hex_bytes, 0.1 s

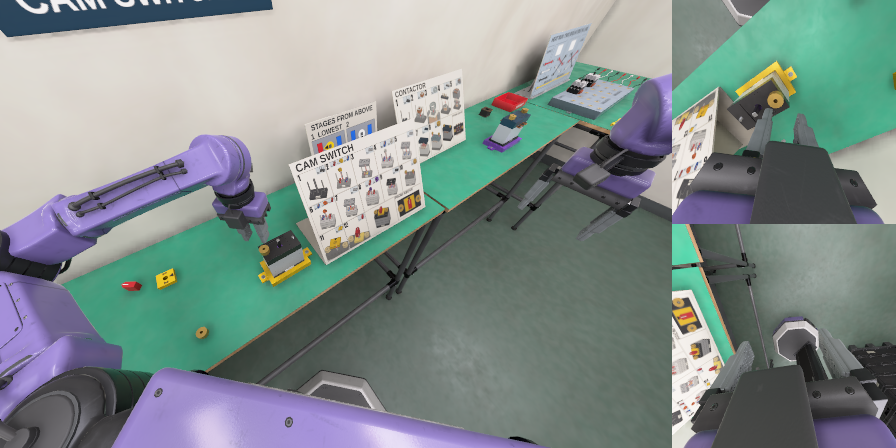R 425 328 289, 0 100 0, 65 0 -76, 94. L -192 430 321, 0 100 0, -99 0 14, 33. Base. Camera 586, 0 77 64, 100 0 0

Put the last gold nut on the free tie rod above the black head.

8008008008008008000007878827FB800800800A72800800800
